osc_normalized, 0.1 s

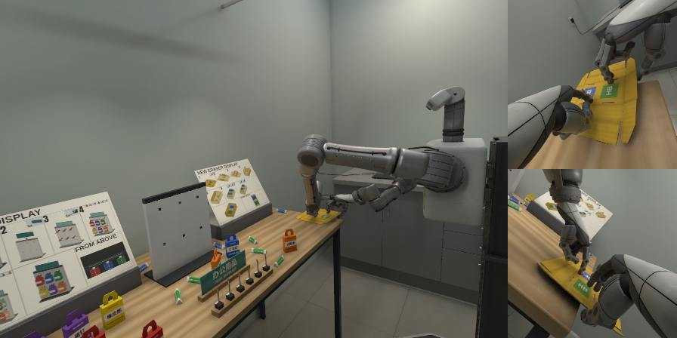R 573 -132 23, 43 5 -90, 89 11 44, 42, tips 14 20 134, 26 79 135, 7 79 135, -11 43 71. L 635 -22 8, 1 -2 -100, -59 81 -2, 0, tips 27 -86 102, 31 -119 130, 5 -43 70, -11 -40 63. Base. Camera 5 1235 553, 62 -76 -17, -78 -62 -7

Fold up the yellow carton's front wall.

[0.024, 0.016, 0.027, 0.000, 0.027, 0.000, 0.26, 0.000, 0.000, 0.000, 0.000, 0.000, 0.000, 0.000, 0.000, 0.000, 0.000, 0.000, 0.000, 0.000, 0.000, 0.000, 0.000, 0.000, 0.000, 1.00, 0.000, 0.000, 0.000, 0.000, 0.000, 0.000, 0.000, 0.000, 0.000, 0.000, 0.000, 0.000, 0.000, 0.000, 0.000]
